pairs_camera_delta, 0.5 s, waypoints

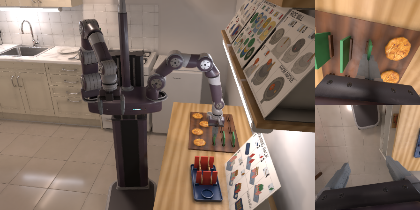R -221 31 1261, 0 89 46, 100 -1 3, 94. L 365 187 1650, 0 89 46, -99 -7 13, 5. Base. Camera 998, 0 -89 -46

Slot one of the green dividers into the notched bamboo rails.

R: position x=+0 y=+0 z=+0 rotation rx=+0.0 ry=+0.0 rz=-0.1 | L: position x=-1 y=-30 z=-20 rotation rx=+0.2 ry=+0.8 rz=+0.5 grip=-5 | base forward=+0 left=+0 turn_left=+0.0
